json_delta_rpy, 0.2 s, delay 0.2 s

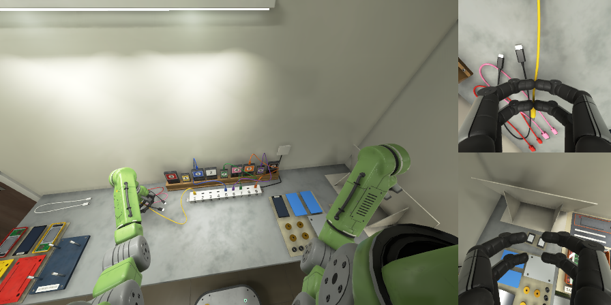R 357 -588 331, 16 -62 -77, -97 -26 1, 20, tips 19 -18 131, 18 18 131, -18 18 130, -18 -18 131. L 556 358 48, 2 1 -100, -84 55 -1, 0, tips 19 6 131, 18 -7 131, -18 -9 130, -18 6 131. Base. Camera 115 -13 806, 71 -11 -69, -15 -99 0

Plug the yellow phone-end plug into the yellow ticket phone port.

{"right": {"position": {"x": -0.3, "y": -0.2, "z": 0.0}}, "left": {"position": {"x": -0.1, "y": 0.6, "z": 49.2}, "rotation": {"roll": -0.7, "pitch": -3.2, "yaw": -0.6}, "thumb": {"thumb_x": 0.0, "thumb_y": -1.0, "thumb_z": 0.0}, "index": {"index_x": 0.0, "index_y": 2.0, "index_z": 0.0}, "middle": {"middle_x": 0.0, "middle_y": 1.0, "middle_z": 0.0}, "ring": {"ring_x": 0.0, "ring_y": -2.0, "ring_z": -0.1}}}
